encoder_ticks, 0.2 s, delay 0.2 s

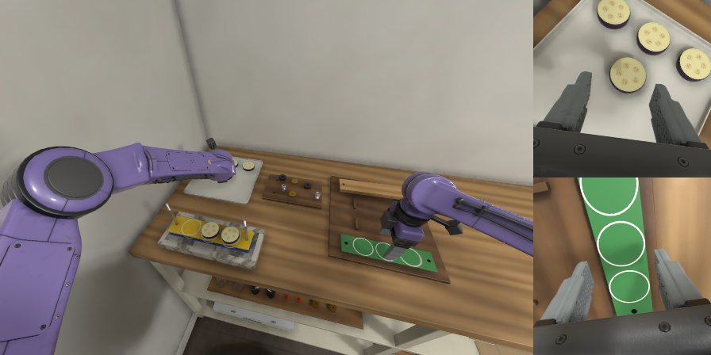R joints 141 83 37 123 -56 -102 -4, 406 -357 926, 0 -1 -100, -96 29 0, 66. L joints 117 6 32 74 -87 -42 -80, 729 135 930, 69 12 -71, 17 -98 0, 64. Torso joints 725. Base. Head -3 43. Camera 133 -4 1446, 73 -4 -68, -5 -100 0
3647,2994,2464,3447,1412,885,1998,66,3380,2118,2415,2885,1063,1570,1135,64,725,0,0,2048,2014,2537

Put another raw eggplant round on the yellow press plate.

3647,2995,2464,3447,1412,885,1998,66,3259,2096,2457,2683,1120,1596,956,64,725,0,0,2048,2014,2536
